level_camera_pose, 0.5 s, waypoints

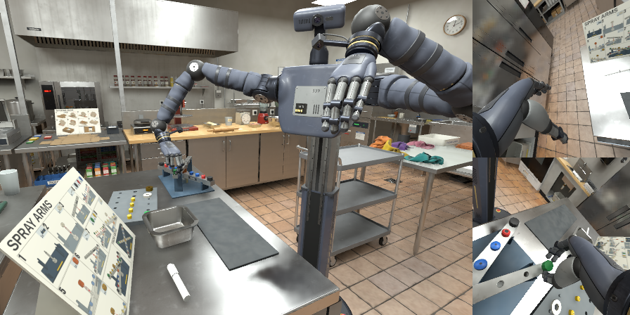R -277 364 1128, 0 100 0, 69 0 -72, 27, tips 15 26 124, 24 68 125, 6 68 125, -10 40 66, -21 39 60. L 205 65 517, 0 100 0, 60 0 80, 96, tips 15 12 123, 21 -106 124, 4 -106 125, -13 -107 122, -28 -104 102. Base. Camera 1392, 0 26 97, 100 -1 0
R431591532500600500569500428027t500500500i500500500m500500500r500500500l500500500 L551516379500600500560500580096t500500500i500500500m500500500r500500500l500500500 B500500500

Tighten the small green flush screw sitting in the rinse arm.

R431591532500600500555500417002t502525493i498487497m500486496r500500497l500500497
